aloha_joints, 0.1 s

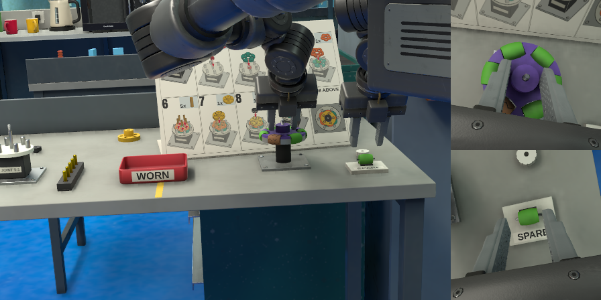R joints 99 3 -131 122 -75 -26 63, 464 -178 912, 39 -26 -88, -55 -84 0, 37. L joints 69 4 -82 84 -53 -46 -67, 605 -93 934, 55 -36 -75, -55 -84 0, 33. Torso joints 789. Base. Camera -414 754 1236, 79 -55 -26, -58 -81 -4
[1.208, 0.072, -1.439, 1.469, -0.928, -0.795, -1.178, 0.30, 1.737, 0.046, -2.284, 2.128, -1.316, -0.456, 1.103, 0.33, 0.789, 0.000, 0.000, 0.000]

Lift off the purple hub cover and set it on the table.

[1.208, 0.072, -1.440, 1.469, -0.928, -0.794, -1.178, 0.17, 1.737, 0.046, -2.284, 2.128, -1.316, -0.456, 1.103, 0.33, 0.789, 0.000, 0.000, 0.000]
